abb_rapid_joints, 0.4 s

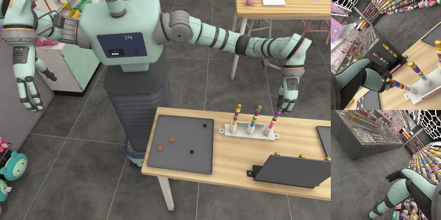R joints 138 56 -89 88 -112 99 -149, 527 -84 1251, 0 0 -100, 100 0 0, 81, tips 13 -10 103, 18 89 104, 3 90 105. L joints 0 66 44 96 106 -105 22, 394 591 989, 0 0 -100, -100 1 0, 6, tips 14 -30 105, 20 -48 105, 6 -49 105. Torso joints 216. Base. Camera 866 248 1592, -62 -9 -78, -3 100 -9
T_ROB_R: MoveAbsJ [138.1,56.2,-89.3,88.2,-111.8,98.5,-148.8], vmax, fine, tool0;
T_ROB_R: g_MoveTo 80.6;
T_ROB_R: Set_thumb [12.6,-10.3,103.3];
T_ROB_R: Set_index [17.8,89.0,104.3];
T_ROB_R: Set_middle [3.4,89.6,105.3];
T_ROB_L: MoveAbsJ [-0.1,65.7,43.7,96.1,106.4,-105.1,22.2], vmax, fine, tool0;
T_ROB_L: g_MoveTo 5.9;
T_ROB_L: Set_thumb [13.8,-29.8,104.6];
T_ROB_L: Set_index [20.4,-47.7,105.4];
T_ROB_L: Set_middle [5.5,-49.0,105.3];
Set_torso [216.0];
Set_base [0.0,0.0,0.0];

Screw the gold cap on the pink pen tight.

T_ROB_R: MoveAbsJ [138.2,56.2,-89.3,88.1,-111.8,98.7,-148.9], vmax, fine, tool0;
T_ROB_L: MoveAbsJ [14.5,73.6,30.8,69.8,142.0,-128.1,-18.3], vmax, fine, tool0;
T_ROB_L: g_MoveTo 0.0;
T_ROB_L: Set_thumb [13.3,-43.3,100.1];
T_ROB_L: Set_index [18.8,-41.2,103.1];
T_ROB_L: Set_middle [5.1,-41.9,102.2];
Set_torso [215.2];
